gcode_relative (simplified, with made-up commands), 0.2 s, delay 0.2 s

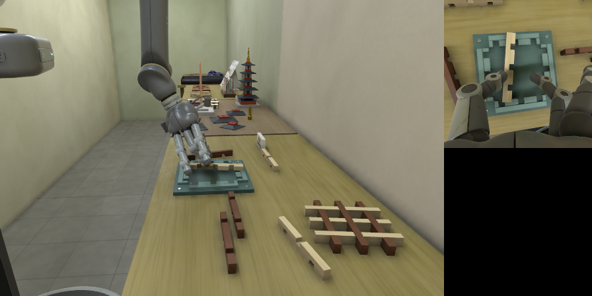R 539 18 70, 44 -27 -86, -44 -90 6, 46, tips 0 -34 176, 30 125 157, 0 35 178, -30 125 157. Camera 275 -767 378, 36 88 -32, 93 -38 0

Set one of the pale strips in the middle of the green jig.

G91 G1 X2.9 Y-1.0 Z2.2 A1.2 B1.8 C-7.7 S63.0
